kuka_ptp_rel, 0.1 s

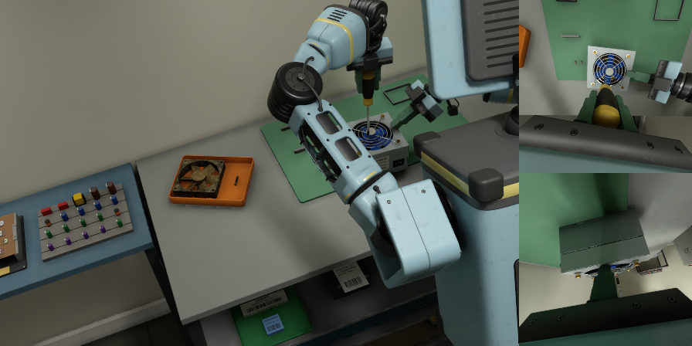R joints 85 25 -68 82 101 -54 -48, 554 22 113, 2 80 -59, -100 2 0, 0. L joints 138 22 -105 80 -66 89 47, 543 109 282, 0 -1 -100, -15 -99 1, 31. Torso joints 441. Base. Camera -572 575 1235, 69 -10 -71, -26 -96 -13

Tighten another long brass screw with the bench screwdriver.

L: PTP_REL {A1 0.07, A2 -2.38, A3 -0.99, A4 -3.60, A5 1.05, A6 -0.11, A7 11.00}
L: GRIP(0.0)
